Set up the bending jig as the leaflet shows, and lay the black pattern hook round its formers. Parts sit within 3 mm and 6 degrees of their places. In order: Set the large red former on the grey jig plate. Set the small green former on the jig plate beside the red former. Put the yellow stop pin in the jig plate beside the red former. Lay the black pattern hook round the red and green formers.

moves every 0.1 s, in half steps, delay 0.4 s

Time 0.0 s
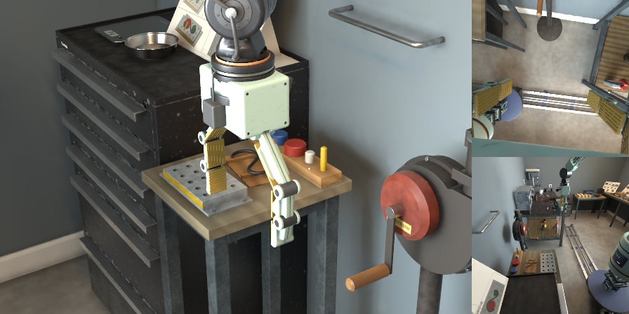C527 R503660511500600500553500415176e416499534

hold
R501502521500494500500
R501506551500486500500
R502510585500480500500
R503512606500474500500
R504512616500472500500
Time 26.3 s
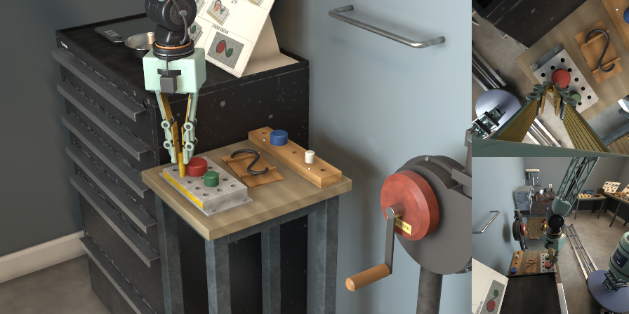C527 R465702653500600500597500477020e418514621

R500478500
R504458502500504500540
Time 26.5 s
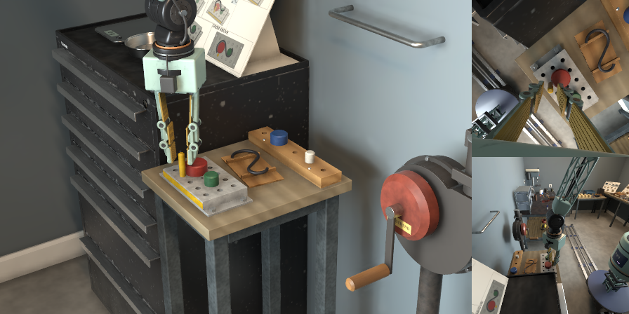C527 R465702653500600500597500477035e418514621

R526448514500518500540
R551454526499532501540
R572472537499538501540
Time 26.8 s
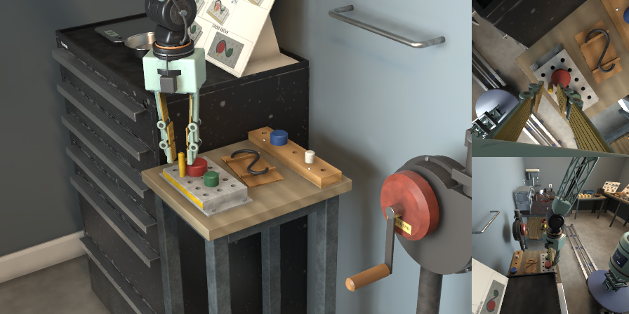C527 R465702653500600500597500477035e418514621

R580488540500538500540
R585500542500538500540
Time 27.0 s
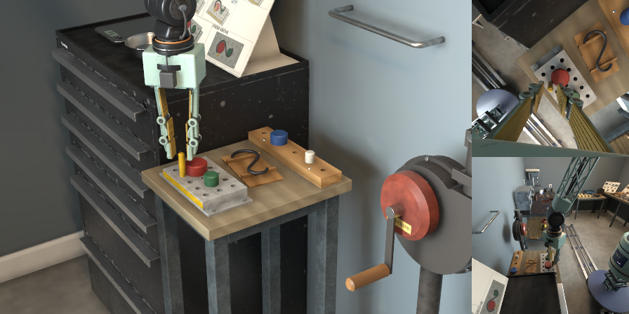C527 R466698653500600500597500476035e415511619

R586502543501540499540
R584502545501540499540
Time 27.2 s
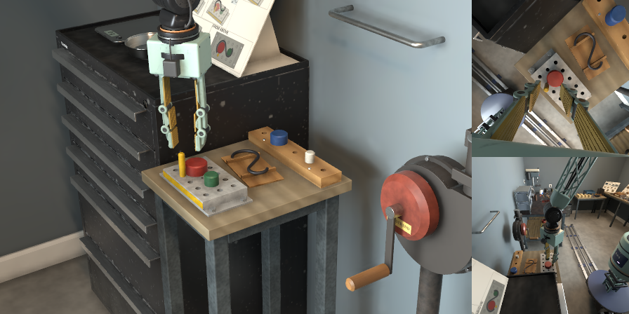C527 R472692657500600500593500463066e416511619

R583508543502540496540
R579522542502538496527
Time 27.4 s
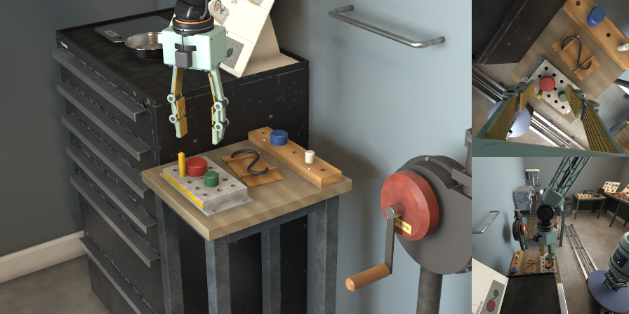C527 R478691660500600500589500454088e418513620

R568538535502538496500
R544564522502538496500
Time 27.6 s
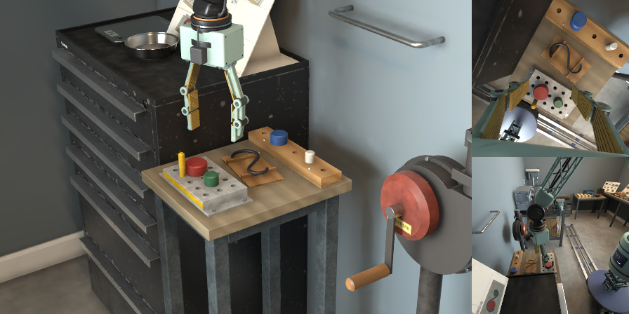C527 R487691664499600499581501441117e422518621

R517582509502538496500
R501578501502532496500
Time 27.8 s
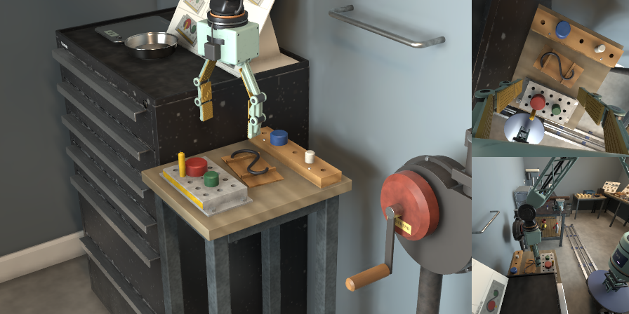C527 R496691669498600499572501430145e427523624

R499558501502522496500
R499532499503512497500
